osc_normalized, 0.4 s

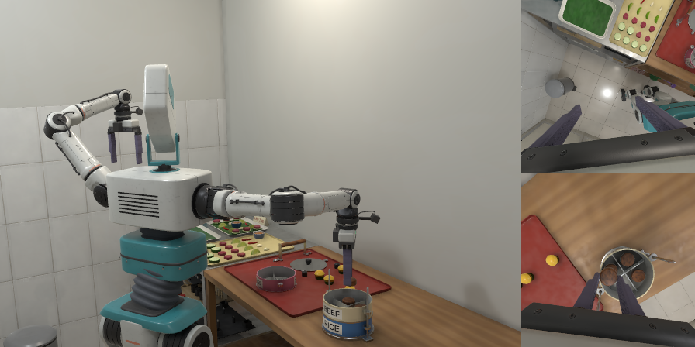R 225 -585 963, 0 0 -100, -96 -29 0, 40. L 299 395 1285, 0 0 -100, 0 -100 0, 128. Base. Camera -1226 -1109 1568, 86 49 -17, 49 -87 -3

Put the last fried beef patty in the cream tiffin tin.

[-0.323, 0.168, -0.060, 0.004, -0.004, -0.047, 0.38, 0.000, 0.000, 0.000, 0.000, 0.000, 0.000, -1.00, 0.000, 0.000, 0.000]
